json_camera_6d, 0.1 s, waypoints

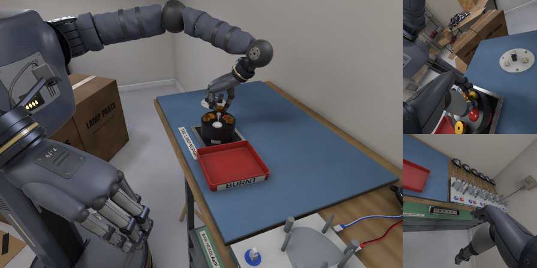R -135 117 327, -1 81 59, 98 11 -14, 96, tips 15 -12 123, 21 106 124, 4 106 125, -13 107 122, -28 104 102. L 63 -90 788, -1 81 59, 95 19 -25, 16, tips 15 -31 124, 24 -62 125, 6 -60 125, -10 -40 62, -21 -39 56. Base. Camera 497, 1 -81 -59
{"right": {"position": [-0.135, 0.117, 0.327], "rotation": [0.176, -0.580, 0.795, 0.984, 0.111, -0.137], "gripper": 0.096, "thumb": [0.015, -0.012, 0.123], "index": [0.021, 0.106, 0.124], "middle": [0.004, 0.106, 0.125], "ring": [-0.013, 0.107, 0.122], "little": [-0.028, 0.104, 0.102]}, "left": {"position": [0.063, -0.090, 0.788], "rotation": [0.316, -0.556, 0.769, 0.949, 0.191, -0.252], "gripper": 0.016, "thumb": [0.015, -0.031, 0.124], "index": [0.024, -0.062, 0.125], "middle": [0.006, -0.060, 0.125], "ring": [-0.010, -0.040, 0.062], "little": [-0.021, -0.039, 0.056]}, "base": [0.000, 0.000, 0.000]}

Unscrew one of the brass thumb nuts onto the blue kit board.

{"right": {"position": [-0.135, 0.117, 0.328], "rotation": [0.176, -0.580, 0.795, 0.984, 0.111, -0.137], "gripper": 0.096, "thumb": [0.015, -0.012, 0.123], "index": [0.021, 0.106, 0.124], "middle": [0.004, 0.106, 0.125], "ring": [-0.013, 0.107, 0.122], "little": [-0.028, 0.104, 0.102]}, "left": {"position": [0.063, -0.090, 0.789], "rotation": [0.304, -0.557, 0.773, 0.953, 0.182, -0.243], "gripper": 0.000, "thumb": [0.017, -0.051, 0.117], "index": [0.022, -0.050, 0.121], "middle": [0.006, -0.051, 0.121], "ring": [-0.010, -0.040, 0.059], "little": [-0.021, -0.039, 0.054]}, "base": [0.000, 0.000, 0.001]}
